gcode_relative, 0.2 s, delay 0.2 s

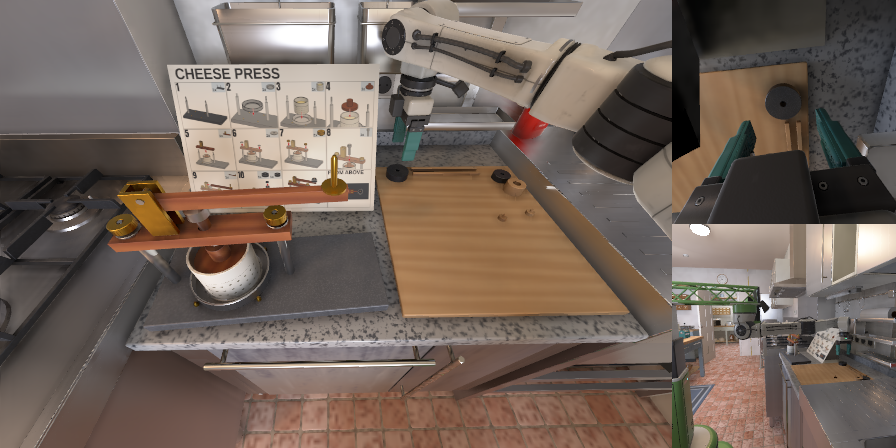R 998 -112 100, 0 0 -100, 99 -15 0, 74. Base. Head -14 48. Camera 519 176 410, 65 -16 -74, -24 -97 0

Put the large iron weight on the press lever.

G91 G1 X-0.2 Y0.5 Z-2.6
